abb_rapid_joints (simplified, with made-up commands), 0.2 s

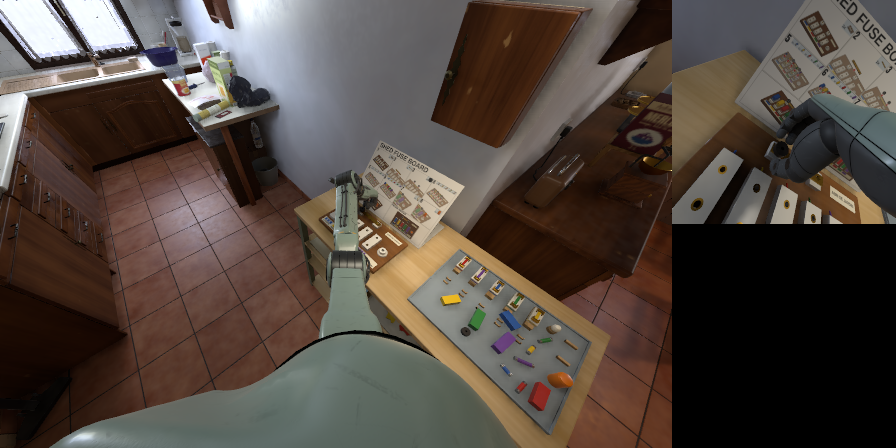R joints -16 45 54 -27 -73 49, 828 140 880, 0 0 -100, 86 -51 0, 37, tips 19 28 149, 31 84 150, 8 84 150, -14 48 79. Torso joints 637. Base. Camera 104 25 1614, 62 21 -76, 32 -95 0
MoveAbsJ [-16.4,45.3,53.7,-27.5,-73.5,48.8], v10, fine, tool0;
g_MoveTo 37.4;
Set_thumb [19.0,27.8,148.7];
Set_index [30.7,84.2,149.6];
Set_middle [8.0,84.4,149.5];
Set_ring [-13.8,48.5,79.3];
Set_torso [637.5];
Set_base [0.0,0.0,0.0];

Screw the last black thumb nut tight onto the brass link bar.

MoveAbsJ [-16.4,45.3,54.7,-27.4,-74.4,48.3], v40, fine, tool0;
g_MoveTo 37.5;
Set_thumb [19.2,28.0,148.8];
Set_index [30.6,84.3,149.6];
Set_middle [7.9,84.3,149.6];
Set_ring [-13.8,48.6,79.7];
